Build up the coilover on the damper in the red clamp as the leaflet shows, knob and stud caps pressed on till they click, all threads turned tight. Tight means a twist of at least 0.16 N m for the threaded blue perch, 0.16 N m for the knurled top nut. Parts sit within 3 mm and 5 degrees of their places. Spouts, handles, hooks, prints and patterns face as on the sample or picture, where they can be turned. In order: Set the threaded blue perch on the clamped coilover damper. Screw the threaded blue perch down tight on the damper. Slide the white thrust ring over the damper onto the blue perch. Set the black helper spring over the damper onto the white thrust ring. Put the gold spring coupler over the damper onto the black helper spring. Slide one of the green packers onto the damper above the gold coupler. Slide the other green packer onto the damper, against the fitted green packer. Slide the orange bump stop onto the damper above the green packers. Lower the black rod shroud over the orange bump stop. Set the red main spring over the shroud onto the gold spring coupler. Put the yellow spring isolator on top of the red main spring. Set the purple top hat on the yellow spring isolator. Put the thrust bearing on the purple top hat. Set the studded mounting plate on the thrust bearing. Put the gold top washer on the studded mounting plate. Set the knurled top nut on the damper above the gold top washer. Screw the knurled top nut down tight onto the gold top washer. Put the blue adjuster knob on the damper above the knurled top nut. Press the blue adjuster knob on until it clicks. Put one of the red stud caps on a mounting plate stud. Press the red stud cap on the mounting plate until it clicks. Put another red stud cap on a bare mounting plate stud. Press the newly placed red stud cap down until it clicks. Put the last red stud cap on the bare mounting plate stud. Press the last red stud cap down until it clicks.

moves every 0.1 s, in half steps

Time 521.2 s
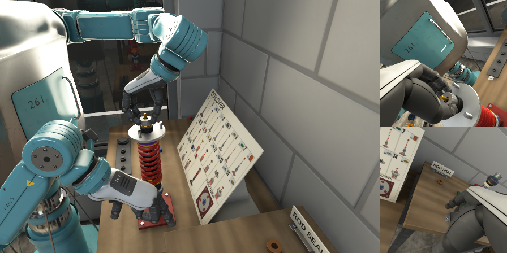C531 R476601332502599514599500484072t515488623i516605624m506544574e399601315 L472573383499600500598501478019t517471624i523437625m505438625e470527440

L500500500500530498500
L500500500500510498500
hold
hold
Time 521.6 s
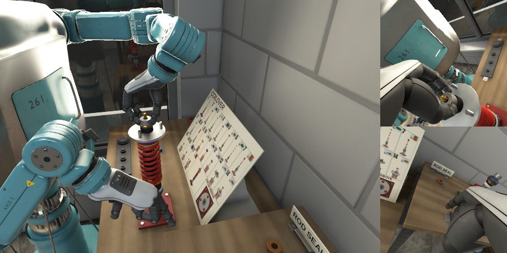C531 R476601332502599514599500484072t515488623i516605624m506544574e399601315 L472573383500600500595500470019t516471624i523437625m505438625e469527437

Lt499484495i499508497m500507497
Lt500495499i500502499m500502499
Lt500501500i500499500m500499500
Lt500501500i500499500m500499500
Lt500502500i500498500m500498500
Lt500502500i500498500m500498500
Lt499505500i500495500m500494500
Lt499504500
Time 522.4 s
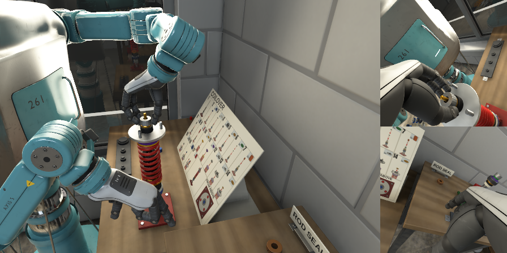C531 R476601332502599514599500484072t515488623i516605624m506544574e399601315 L472573383500600500596500470030t516476624i524432625m505432625e469527437

Lt499502500m501496500
hold
L500500500500496500500
L500500500500478500500
L502500500500454500500e510498533
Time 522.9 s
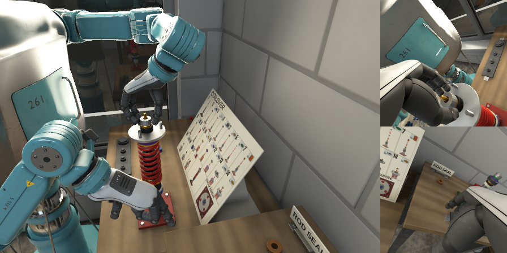C531 R476601332502599514599500484072t515488623i516605624m506544574e399601315 L471573383500600500597500476033t516478624i524430625m506429625e469527438

L502500500500430500500
L500500500500414500500
L500500500500408500500e508498590
L500500502498406500500
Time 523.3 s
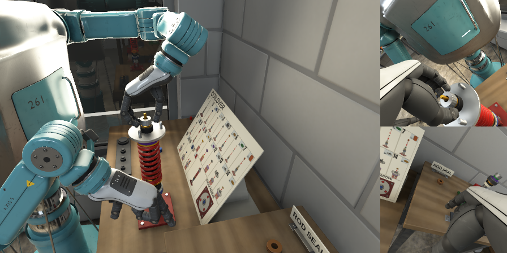C531 R476601332502599514599500484072t515488623i516605624m506544574e399601315 L472573383501600500597499525033t515478624i524430625m506429625e472527453

L500498500498406500500e496486593
L500498500498404502500
L500500500500404502500e486470576
L500500500498410500500
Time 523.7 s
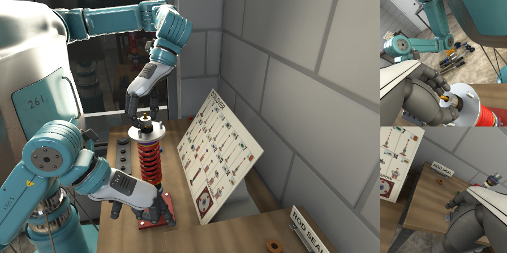C531 R476601332502599514599500485072t515488623i516605624m506544574e399601315 L472573383500600501551499586033t515478624i524430625m506429625e470523471

L500500500498426500500e483450542
L500498500498444500500t500496500i500503500m500503500
L500498500498470500500t500494500i500505500m500505500
L500500500500490502500m500505500
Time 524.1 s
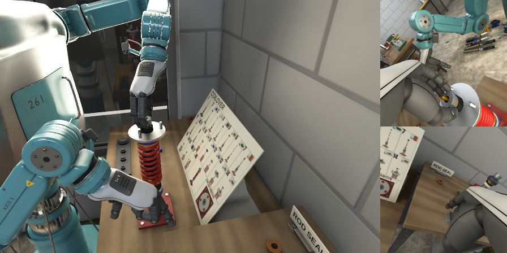C531 R476601332502599514599500484072t515488623i516605624m506544574e399601315 L472573383501600500512500599028t516475624i524432625m506432625e467514477

Lt500495500i500505500m500505500
Lt500501500i500505500m500505500
Li500499500m500505500
Lt500493498i499502499m500502499
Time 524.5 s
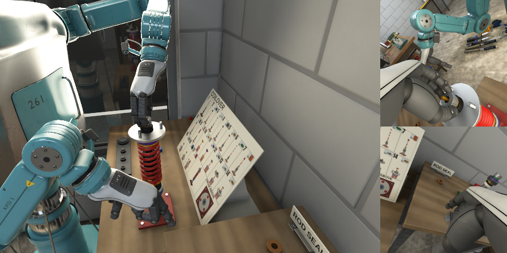C531 R476601332502599514599500484072t515488623i516605624m506544574e399601315 L472573383500600500511500599024t515474625i524435626m506436626e467514477

Lt501482495i499506498m500505497
Lt502477493i499510497m500508496
Lt502483495i499508498m500507497
L498500500500504500500t502484496
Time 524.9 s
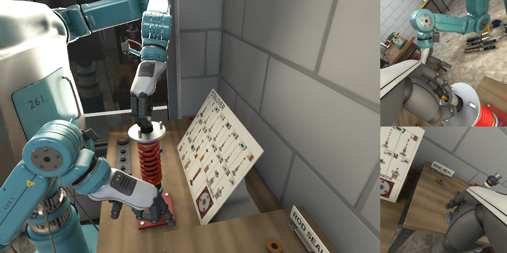C531 R476601332502599514599500484072t515488623i516605624m506544574e399601315 L472573383500600500512500599021t515471624i524436625m507436625e467515477

L498500500500522500500m499507497
L500500500500546500500
L500500500500570500500
L500500498500586500500e518540442
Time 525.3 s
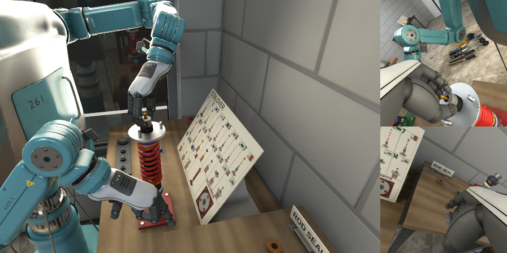C531 R476601332502599514599500484072t515488623i516605624m506544574e399601315 L472573383500600500548500588020t516471624i524435625m506437625e470522474

L500500498500594500500t501482495i499510497m500508497
L500500500500596498500t500480493i498511496m500509496
L498500500500594498500t500478492i498512496m500510496e506514411
L498500500500594500500
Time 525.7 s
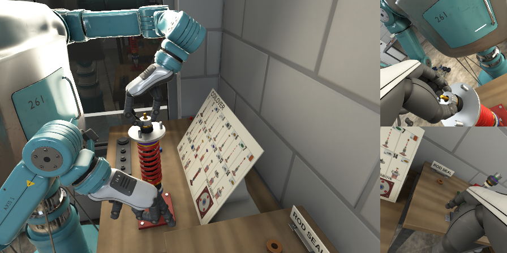C531 R476601332502599514599500484072t515488623i516605624m506544574e399601315 L472573383500600500593500537019t516470624i524436625m506437625e472527457

L500500500500596500500e492498408
L500500500500592498500t500485495i499508497m500507497
L500500500502576498500t500496499i500502499m500502499
L500500500502556498500t500501500i500499500m500499500
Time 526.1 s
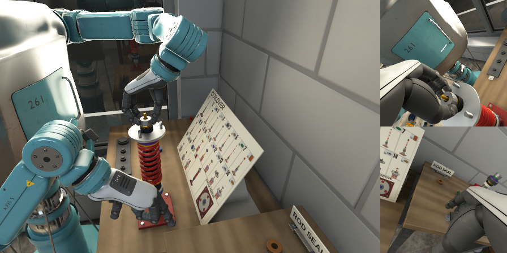C531 R476601332502599514599500484072t515488623i516605624m506544574e399601315 L472573383499600499599501483020t516471624i524435625m506437625e470527440

L500500502502530498500t500501500i500499500m500498500
L500500502500504498500t500501500i500498500m500498500
L502500502500478498500t500502500i500497500m500497500e506494515
L500500500500454500500t499504500i500495500m500495500
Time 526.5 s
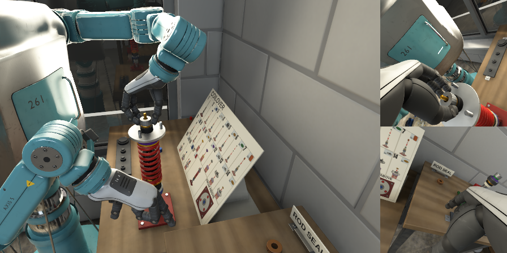C531 R476601332502599514599500484072t515488623i516605624m506544574e399601315 L472573383500600500598500481026t517474624i524432625m506433625e469527438

L500500500500430500500t499504500i500497500
L500502500500414500500e513502579
L502500502500406500500
L500500502500406500500m501499500
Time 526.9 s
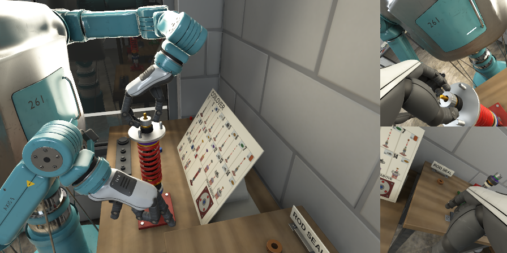C531 R476601332502599514599500485072t515488623i516605624m506544574e399602315 L472573383501600501591499542033t516477624i524430625m506430625e472527453

L500498500498406500500e496486593
L500498500498406500500
L500500500500404500500
L500500500498408502500e483456560
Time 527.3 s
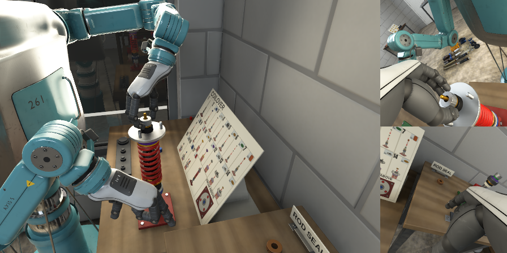C531 R476601332502599514599500485072t515488623i516605624m506544574e399602315 L472573383501600501544499590033t516477624i524430625m507429625e470523471

L500498500498424502500
L500498500498446500500t499497500i500502500m500503500
L498500500498470500500t499495500i500504500m500505500
L500500500
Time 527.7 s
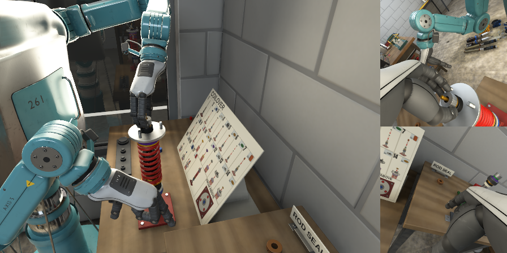C531 R476601332502599514599500484072t515488623i516605624m506544574e399601315 L472573383500600500511500599027t515474624i524432625m507433625e467515477

Lt500496500i500504500m500505500
Lt500501500i500504500m500505500
Li500504500m500505500
Lt501495499i499501500m500502499
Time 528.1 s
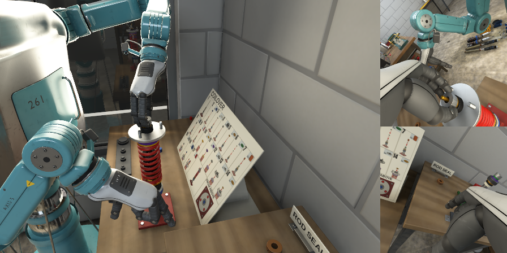C531 R476601332502599514599500484072t515488623i516605624m506544574e399601315 L472573383500600499511501599024t515475624i524436625m507437626e467515477

Lt501484496i499504498m499504497
Lt502476493i498508497m499508496
Lt502476492i498509497m499510496
L500500498500504500500t503478493i498510497
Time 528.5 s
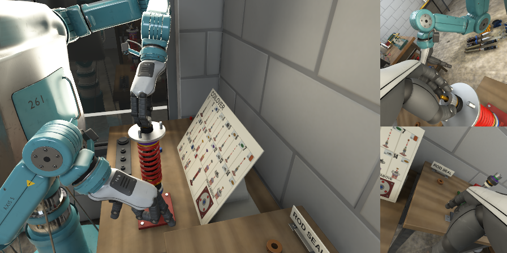C531 R476601333502599514599500484072t515488623i516605624m506544574e399601315 L472573383500600500511500599020t515471624i524435625m506436625e467515478

L500500498500522500500
L500500498502546500500m500510496
L500500500502570500500
L500500500500586500500e516540448
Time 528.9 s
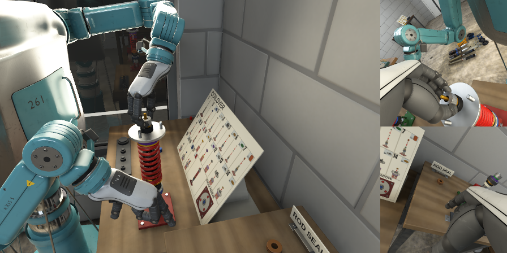C531 R476601332502599514599500484072t515488623i516605624m506544574e399601315 L472573383500600500548500588020t517471624i523435625m506437625e470521473

L500500500500594500500t499481494m500508497
L500500500500596500500t499478493i499511497m500509497
L500500500500594500500m500509496e506512409
L500502500500594500500
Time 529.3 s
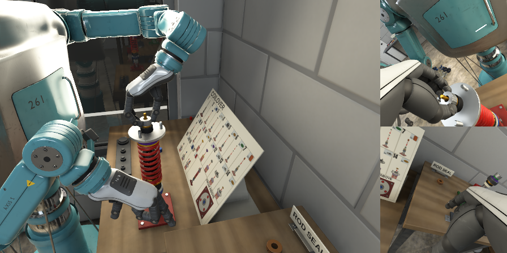C531 R476601332502599513599500484072t515488623i516605624m506544574e399602315 L472573383500600500589501545020t516470624i524435625m506437625e472527457

L498500500500596498500t500479493
L498500500500592498500t500487496i499507498m500506498e488496415
L500500500502576498500t500496499i500502500m500502500
L500500502502556498500t500501500i500499500m500499500
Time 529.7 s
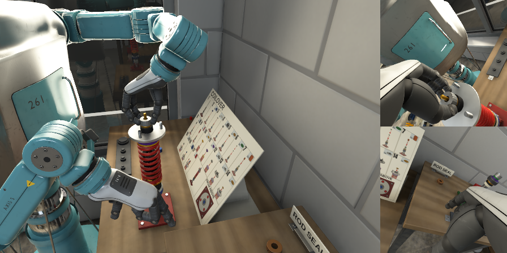C531 R476601332502599514599500484072t515488623i516605624m506544574e399602315 L472573383500600500598500478021t516472624i524435625m506436625e470527440

L500500502502530500500i500498500m500498500
L500502502500504500500t500501500i500498500m500498500
L500502500500478498500t500501500i500497500m500498500
L500500500500454498500t500504500i500496500m500495500e510498537
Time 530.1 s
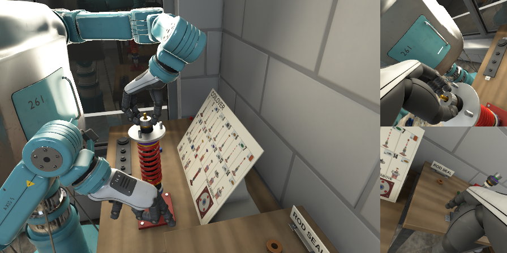C531 R476601332502599514599500484072t515488623i516605624m506544574e399602315 L472573383500600500598500481026t516474624i524432625m506433625e469527438

L500500500500430500500t499505500
L502500502500414500500e511500583
L500500502500406500500t499501500
L500498500500406500500e502492592
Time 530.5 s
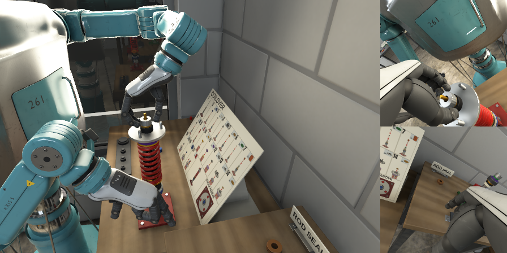C531 R476601332502599514599500485072t515488623i516605624m506544574e399601315 L472573383501600501591499542033t515478624i524430625m506429625e472527453

L500500500498406500500
L502500500498406500500i499500500e490478590
L500500500498406500500
L500498500498410500500
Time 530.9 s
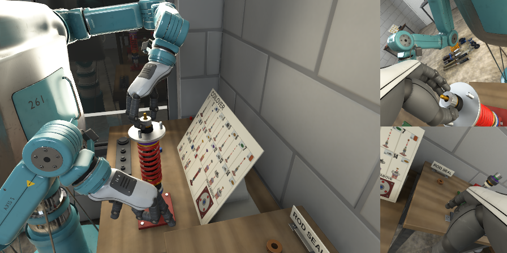C531 R476601332502599514599500485072t515488623i516605624m506544574e399602315 L472573383501600501544499590033t515477624i524429625m506429625e470522471

L498498500498424502500e483452542
L498500500498444502500t500496500i500503500m500503500
L500500500498470502500t500495500i500504500m500505500
Lt500495500i500504500m500505500
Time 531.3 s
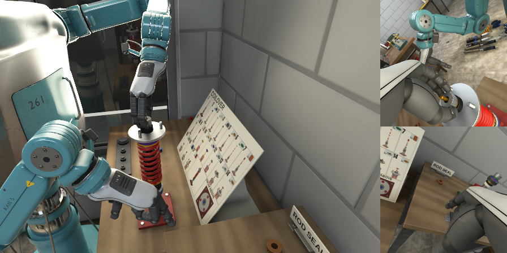C531 R476601332502599514599500484072t515488623i516605624m506544574e399602315 L472573383500600499512501599027t515474625i523432625m506433625e467515477

L500500500500498500500t500498500i500504500m500505500
Lt500501500i500504500m500505500
Li500505500m500501500
Lt500494499i500501500m500502499
Lt501484496i499504498m500506497
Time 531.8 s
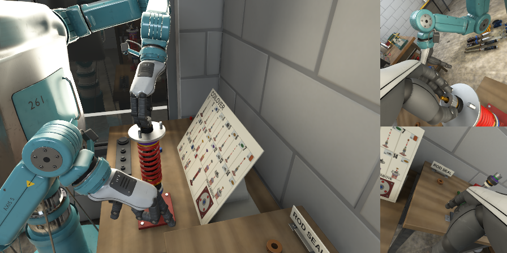C531 R476601332502599514599500484072t515488623i516605624m506544574e399602315 L472573383500600500511500599023t515474625i524436626m506436625e467514477

Lt502477493i499508497m499509496
Lt502482495i499507498m499508497
L500500500500504500500i499508498
L500500500500520500500m500508497
L500500500502540500500t503482495
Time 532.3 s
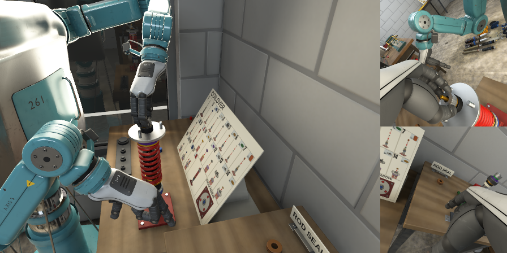C531 R476601332502599514599500484072t515488623i516605624m506544574e399602315 L472573383500600500517500599021t515471624i524436625m506437625e468516477

L500500500502562500500m500509497
L500500500500574500500t501482494i499509497e515538456
L500500498498568500500t500481494i499510497
L500500500500550500500t500479493i498511497m500510496
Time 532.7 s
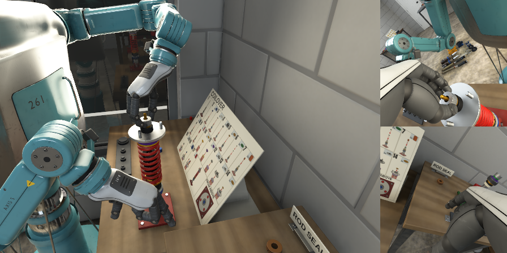C531 R476601332502599514599500484072t515488623i516605624m506544574e399602315 L472573383500600500560500580020t517471624i524436625m506437625e471524469

L498500500500526500500t499481494i498509497m500509496
Lt499480494i498510497
L500500500500502498500t499480493
hold
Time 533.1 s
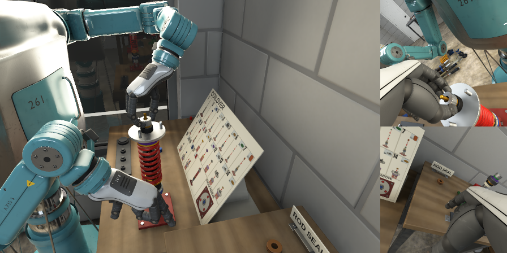C531 R476601332502599514599500484072t515488623i516605624m506544574e399602315 L472573383500600500569501573020t516471624i524436625m506437625e471525466

Lt500481494
Lt500491498i499505499m500504499
Lt500501500i500499500m500500501
L500500500m500499500
Lt500501500i500498500m500498500
Lt500501500i500498500m500498499
Lt500503500i500497500m500497500
Lt499505500i500496500m500494500
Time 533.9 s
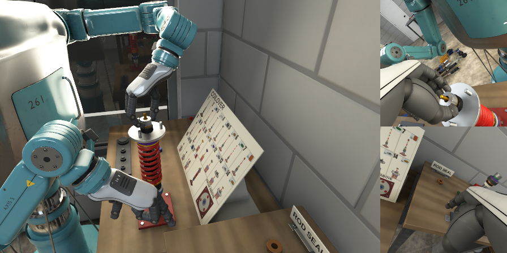C531 R476601332502599514599500484072t515488623i516605624m506544574e399602315 L472573383500600500569500572026t516474625i524432625m506434625e471525466

Lt499503500m500495500
hold
hold
L500500500500488500500
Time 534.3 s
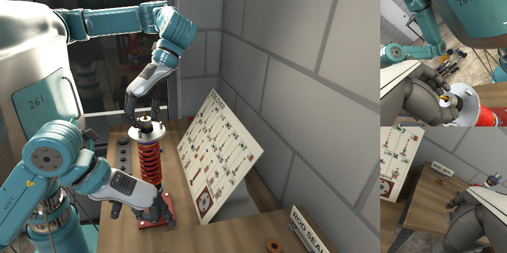C531 R476601332502599514599500484072t515488623i516605624m506544574e399602315 L472573383500600500569500572033t516477625i524429625m506429625e471525466

L500502500500470500500
L500502502500448500500e491478541
L500500500500430500500
L498498500500430500500
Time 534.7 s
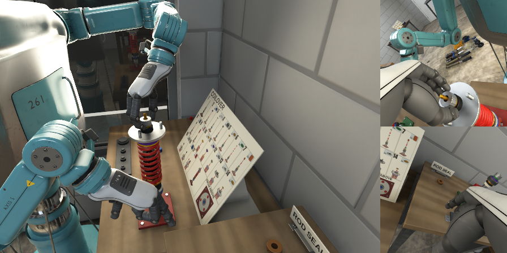C531 R476601332502599514599500484072t515488623i516605624m506544574e399601315 L472574383500600500547500588033t516477625i524429625m506429625e469521474

L498500500498442502500t500498500i500501500e485456528
L500500500498464502500t500494500i500505500m500505500
L500500500500484500500
Lt499495500i500505500m500505500
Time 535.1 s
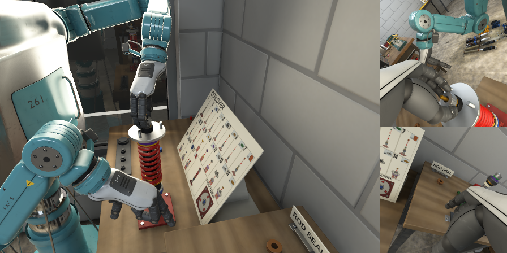C531 R476601332502599514599500484072t515488623i516605624m506544574e398601315 L472573383500600500513500599027t516474625i524432625m506432625e467514477

Lt499500500i500505500m501505500
Lt500501500i500503500m501505500
Lt500497499i500501499m500500499
Lt501487497i499504498m499503498
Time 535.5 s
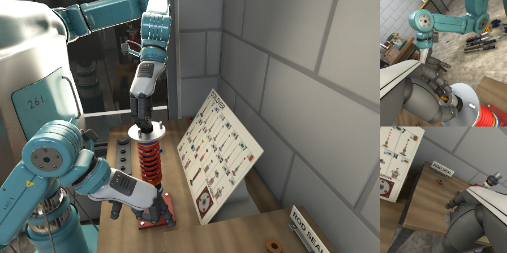C531 R476601332502599514599500484072t515488623i516605624m506544574e398601315 L472573383500600500512500599024t515474625i524436626m507436626e467514477

Lt502478494i498509498m499507497
Lt503475492i498512497m500510496
hold
L500500498500512500500t503476492i498513496m500511496
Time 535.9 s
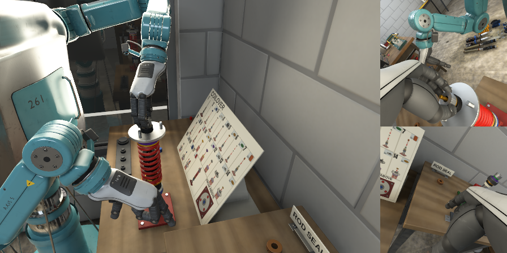C531 R476601332502599514599500484072t515488623i516605624m506544574e398601315 L472573383500600500513500599020t515471624i524436626m507436625e467514477

L500500500500530500500i498512496
L500500500500554500500
L500500500500574500500
L500500500500586500500e517536438
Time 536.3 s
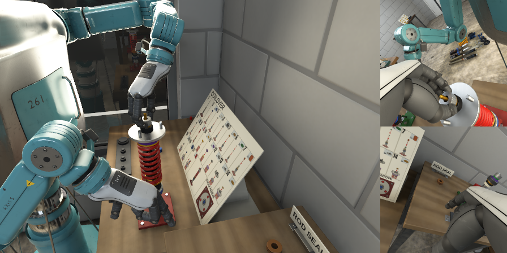C531 R476601332502599514599500484072t515488623i516605624m506544574e398601315 L472573383500600500546500589020t516471624i524436626m507437625e470522473

L500500500500590500500
L500500500500590500500
L500500500500588500500
L498500500500578498500e499502424
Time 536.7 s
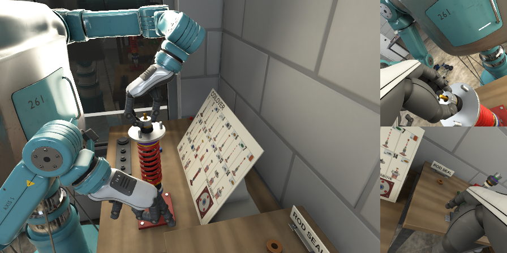C531 R476601332502599514599500484072t515488623i516605624m506544574e399601315 L472573383499600500590501543020t516471624i524436626m507437625e472528456

L498500500500562498500
L498500500502540498500
L500500502502518500500t499476491m499509496
hold
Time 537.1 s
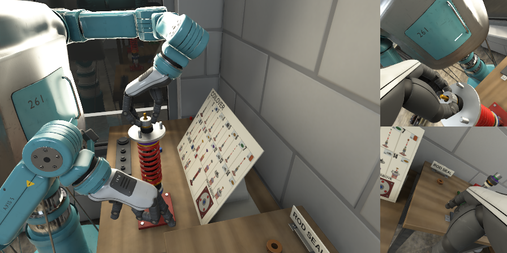C531 R476601332502599514599500484072t515488623i516605624m506544574e398601315 L472573383500600500599500512019t519471624i524436625m506438625e471527447

Lt497476492
hold
L498500502500504498500t496477492
L500500502500522498500
L500500502500538500500
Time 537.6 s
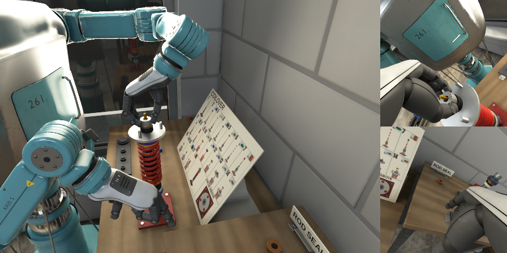C531 R476601332502599514599500484072t515488623i516605624m506544574e398601315 L472573383500600500600500506019t518470624i524436625m505438625e471527446

L500500500500528500500
hold
Lt495477492m501508497
hold
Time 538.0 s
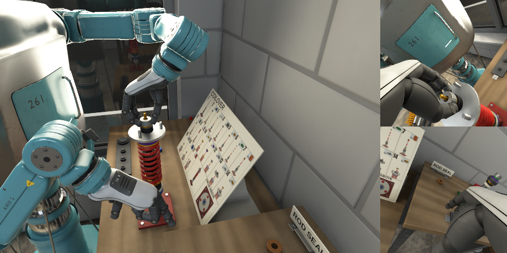C531 R476601332502599514599500484072t515488623i516605624m506544574e398601315 L472574383500600500600500494019t518470624i524436626m505438625e470528442

hold
L500500502500518500500e496492486
L500500502500544500500t494477492
L500500502502544500500
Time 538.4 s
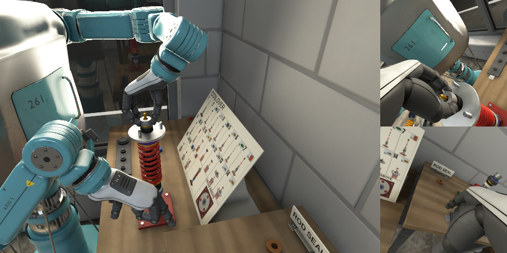C531 R476601332502599514599500484072t515488623i516605624m506544574e398601315 L472573383500600499599500485019t518470624i524436626m506438625e470527439

L500500502502524500500
hold
Lt493477492
hold
Lt494484495i499509498m500505498
Lt498495499i500503500m500502500
Lt500501500i500499500m500499500
Lt500501500i500499500m500499500
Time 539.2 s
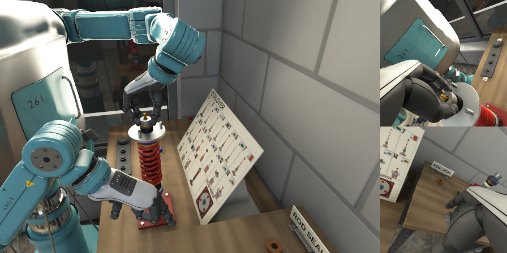C531 R476601332502599514599500484072t515488623i516605624m506544574e398601315 L472573383500600500596500470020t518471625i524435626m505437625e469527436

L500500502t500501499i500498499m500498499
Lt500502500i500497500m500498500
Lt499505500i500494500m501494500
Lt498505500i500496500m501493500
Lt498503500m501495500
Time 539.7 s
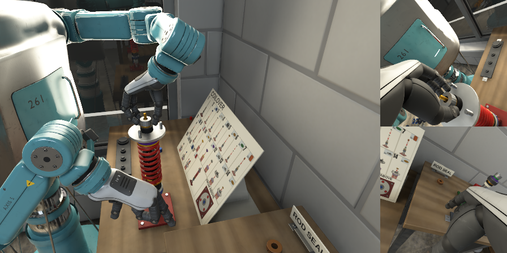C531 R476601332502599514599500484072t515488623i516605624m506544574e398601315 L472573383500600500595500470030t518476625i524430626m506432625e469527436

Lt498501500
L500500500500494500500
L500500500500474500500m500501500
L500500500500450500500e509498545
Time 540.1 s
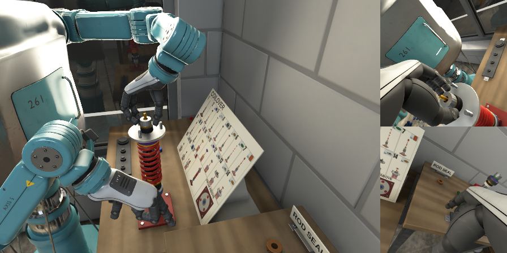C531 R476601332502599514599500484072t515488623i516605624m506544574e398601315 L472573383500600501597500478034t516478625i524429626m506429625e469527438

L500500500498424500500
L500500500500404498500
L500500502500394500500e508498604
L500498500498398500500
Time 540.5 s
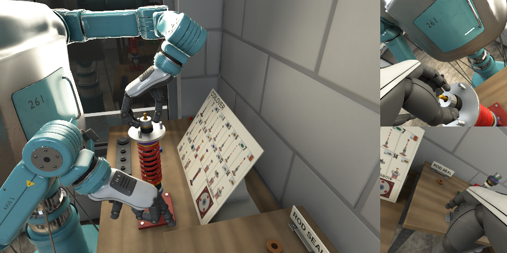C531 R476601332502599514599500485072t515488623i516605624m506544574e399601315 L472574383501600501591499541034t516478625i524429626m506430625e472527455

L500498500498416500500e495484581
L498500500498438502500t500496500i500504500m500503500
L500500500498466502500t500494500i500506500m500505500
L500500500
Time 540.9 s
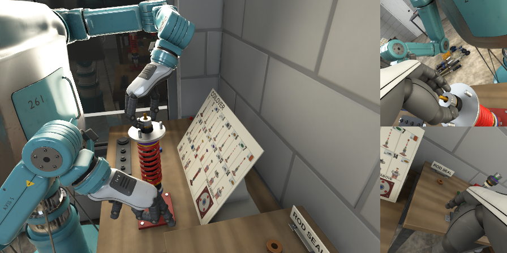C531 R476601332502599514599500484072t515488623i516605624m506544574e399601315 L472573384500600500563500578028t516475625i524432626m506432625e471524468

Lt499495500i500506500m500505500
Lt499498500i500506500m500505500
Li500501500m500501500
Lt501486496i499506498m500505498
Lt502475491i498511496m500510495
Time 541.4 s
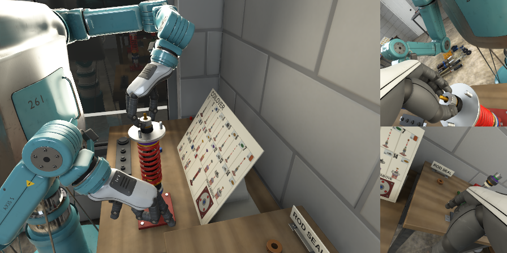C531 R476601332502599514599500484072t515488623i516605624m506544574e399601315 L472573383500600500563500578022t515472625i524436626m506436625e471524468

L500500500500504500500t503468487i497515494m499514493
L500500500500524500500t503470488
L500500498500550498500t503470488i497517494m499514494
L500500498500578500500e506508427
